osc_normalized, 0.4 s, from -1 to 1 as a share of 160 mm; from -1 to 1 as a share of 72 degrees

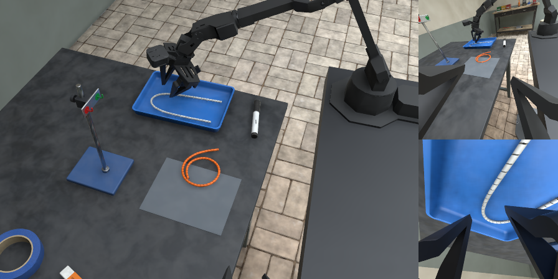R 619 -308 886, 42 17 -89, -69 70 -19, 48. L 285 219 1014, 36 -89 -28, -88 -22 -42, 66. Camera 281 474 1657, 17 -62 -76, -96 -27 1

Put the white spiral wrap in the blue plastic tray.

[-0.167, -0.035, 0.454, 0.005, -0.008, 0.008, -0.94, 0.000, 0.000, 0.000, 0.000, 0.000, 0.000, -1.00]
